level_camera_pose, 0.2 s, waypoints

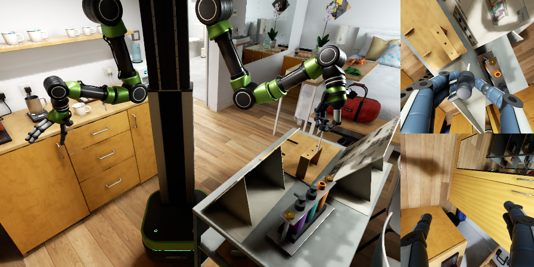R -645 546 823, -45 77 -46, -29 -61 -74, 126, tips 0 -75 146, 12 74 147, -12 74 147. L 455 431 744, 0 100 2, 13 2 -99, 22, tips 0 19 144, 12 -20 146, -12 -19 146. Base. Camera 744, 0 53 85, 100 0 0
R339636456455577454471439426126t500500500i500500500m500500500 L614608436500600502513502401022t500500500i500500500m500500500 B500500500

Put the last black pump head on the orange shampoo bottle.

L610607416500600503508503400007t500480492i500517494m500518493
